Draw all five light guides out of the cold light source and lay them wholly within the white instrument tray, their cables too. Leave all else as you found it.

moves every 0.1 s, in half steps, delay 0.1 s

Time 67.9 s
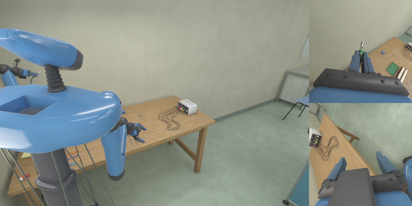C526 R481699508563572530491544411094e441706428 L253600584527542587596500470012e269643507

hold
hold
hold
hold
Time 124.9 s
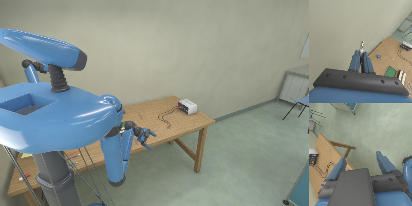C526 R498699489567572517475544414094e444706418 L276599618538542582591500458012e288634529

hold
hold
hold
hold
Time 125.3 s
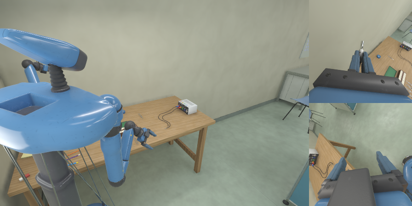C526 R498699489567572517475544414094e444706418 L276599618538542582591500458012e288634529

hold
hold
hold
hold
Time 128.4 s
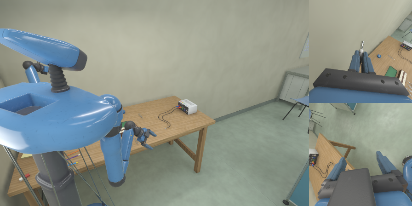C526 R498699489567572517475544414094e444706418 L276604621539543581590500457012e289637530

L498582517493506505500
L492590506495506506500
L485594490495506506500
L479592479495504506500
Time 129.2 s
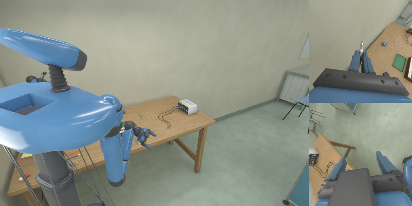C526 R498699489567572517475544414094e444706418 L269643617541553575586504450012e290655522

L455586487498500506500
L454586492499498507500
L456588493499496507500
L457588491499496507500
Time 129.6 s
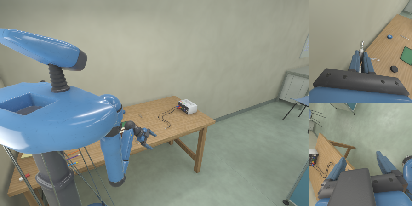C526 R498699489567572517475544414094e444706418 L260660615539555574586507450012e289658519

L461586487501496508500
L466588478501496508500
L472588468499494507500
L482586460499494507500
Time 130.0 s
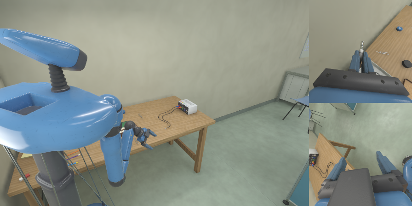C526 R498699489567572517475544414094e444706418 L252680612533557575587512452012e289663514

L493584454498494506500
L500582449496492505500
L511580448493490502500
L522578448490488499500
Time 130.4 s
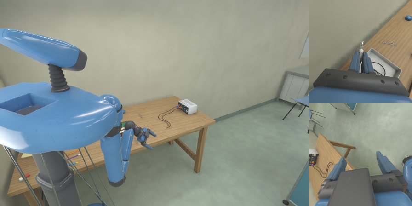C526 R498699489567572517475544414094e444706418 L249699602527560575589515457012e294675506

L534576450487484497500
L542574452485482492500
L546572460487480491500
L546572469487482491500
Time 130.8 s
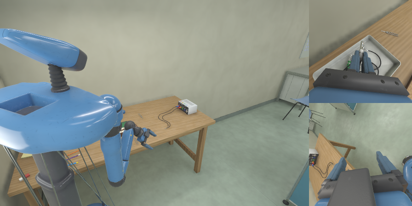C526 R498699489567572517475544414094e444706418 L256716591520566572594509466012e305688497

L537568479489486491500
L522558487494490495500
L511544494497496497500
L505532497498498499500
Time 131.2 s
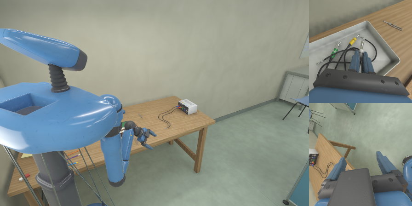C526 R498699489567572517475544414094e444706418 L264732586516570569597501477012e314695491

L501516498
hold
hold
hold
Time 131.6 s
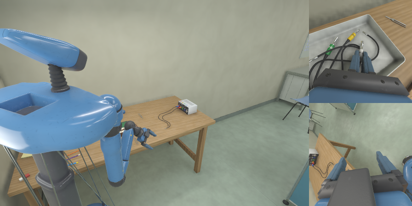C526 R498699489567572517475544414094e444706418 L265735585516571569597500478012e314695491

L500500500
hold
hold
L500500500500500500511
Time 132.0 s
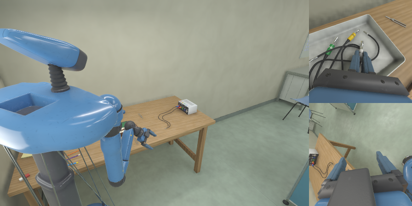C526 R498699489567572517475544414094e444706418 L265735585516571569597500478012e314695491

hold
L500498500
hold
L501496498500500500503
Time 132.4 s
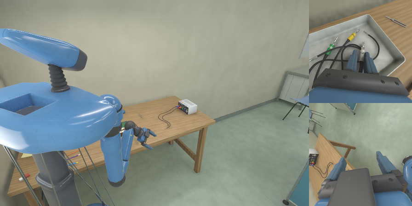C526 R498699489567572517475544414094e444706418 L265735585516571569597500478023e314695491

L501478496
L504458495
L517442505500502500500
L534432519500504500500
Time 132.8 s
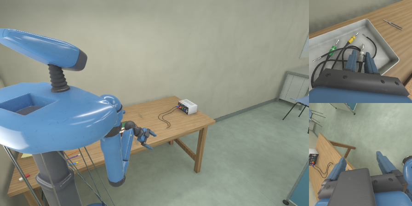C526 R498699489567572517475544414094e444706418 L265729585516571569597500478026e315695490

L549432538500506500500
L563436553500508500500
L571446562500508500500
L574454568498508499500
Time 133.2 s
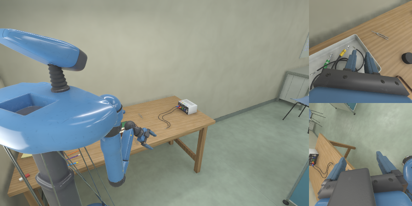C526 R498699489567572517475544414094e444706418 L279713596519571568596501472026e317694497

L575464572500508497500
L577470573501510498500
L577476573502510501500
L574482570500508500500
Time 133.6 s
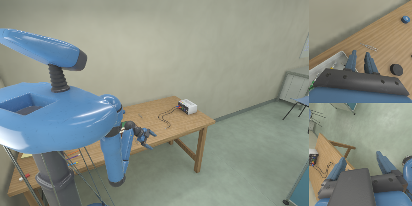C526 R498699489567572517475544414094e444706418 L294707610524571567594500466026e319690505

L566488564500506500500
L556492554500506500500
L544496541
L530498529500502500500
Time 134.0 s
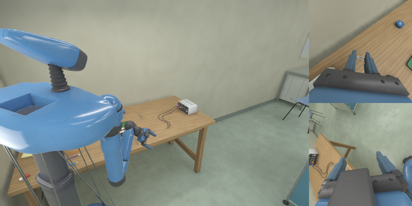C526 R498699489567572517475544414094e444706418 L309705625527571565592500462026e323684516

L517498515
L505498504
hold
hold
hold
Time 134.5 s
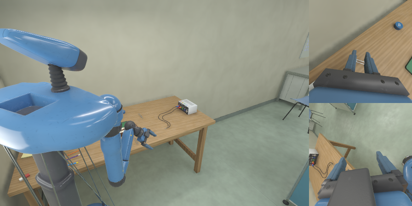C526 R498699489567572517475544414094e444706418 L310705627527571565592500461026e323683517

hold
B502499499
B504498496
B508497493
L503500500500502500500 B511495491
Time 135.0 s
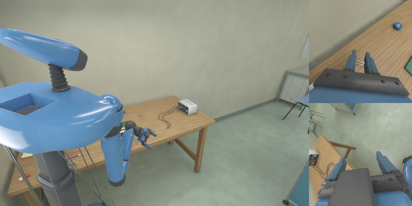C526 R500698489568572517474545414094e446706419 L314704629528571565592500460026e326684519

B514494489
L503500503 B517492486
B520491483
B522490480
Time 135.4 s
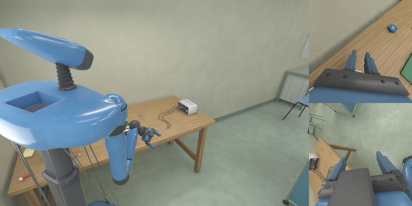C526 R509698490568572514470545416094e452706421 L329705637531571563590500456026e336683527

B525489478
B527487477
B529486475
B531485472
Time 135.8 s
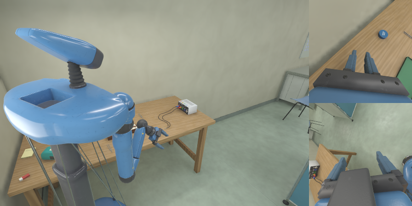C526 R523699489569572509464544418094e461706425 L354705650536571561586500449026e353683539

B534484471
B536484470
B537483468
B537482467
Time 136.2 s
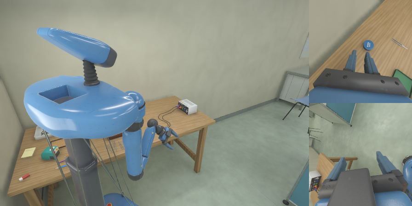C526 R542699488570572502457544422094e474706430 L389705663541571557581500442026e377683553

B538481467
B539481466
B540481465
B540481465
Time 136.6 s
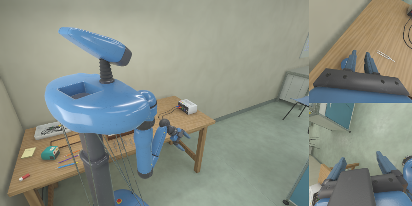C526 R560699484569572496450544426094e485706432 L424704672546571553576500434026e399683563

B540482465
B540482466
B539481466
B538481467
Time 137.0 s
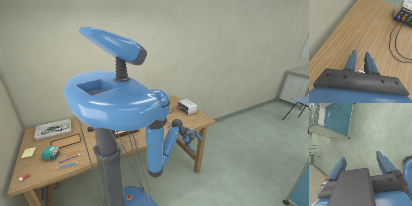C526 R581699478569572489442544432094e501706434 L465705680552571548568500427026e428683573

B537483468
B536483469
B534484470
B532485472
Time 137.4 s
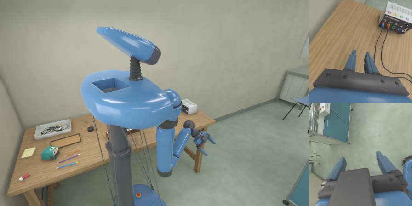C526 R599699470567572482436544438094e515706434 L504705682556571542561500420026e457683580

B531486473
B529486475
B526488477
B524489479
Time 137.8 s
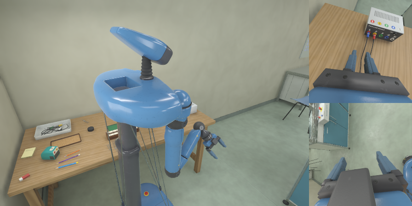C526 R614699462565572477431544443094e527706434 L536705682559571538554500416026e482683584

B521490482
B518492484
B515493486
B513494489
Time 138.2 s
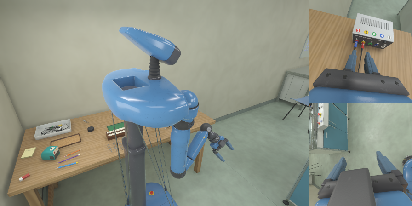C526 R623699456564572473427544447094e537706432 L559705679561571534549500413026e502683585

B510496492
B507498495
B503499497
hold
